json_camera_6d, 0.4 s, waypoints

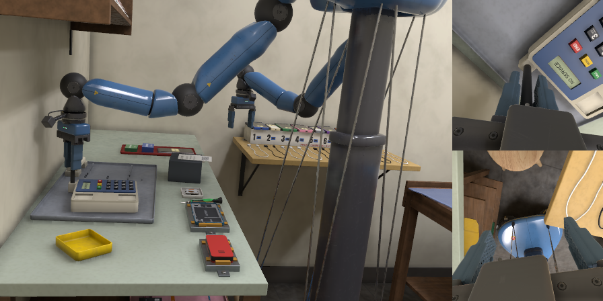R 63 -111 2027, -8 97 21, 82 -5 57, 94. L -439 39 1339, -8 97 21, 76 20 -62, 23. Base. Camera 441, 8 -97 -21
{"right": {"position": [0.063, -0.111, 2.027], "rotation": [-0.561, -0.217, 0.799, 0.823, -0.049, 0.565], "gripper": 0.094}, "left": {"position": [-0.439, 0.039, 1.339], "rotation": [0.646, -0.105, 0.756, 0.758, 0.197, -0.621], "gripper": 0.023}, "base": [0.000, 0.000, 0.000]}

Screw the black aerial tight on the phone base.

{"right": {"position": [0.063, -0.111, 2.027], "rotation": [-0.561, -0.218, 0.799, 0.823, -0.049, 0.565], "gripper": 0.094}, "left": {"position": [-0.439, 0.039, 1.339], "rotation": [0.549, -0.128, 0.826, 0.832, 0.182, -0.525], "gripper": 0.020}, "base": [0.000, 0.000, 0.000]}
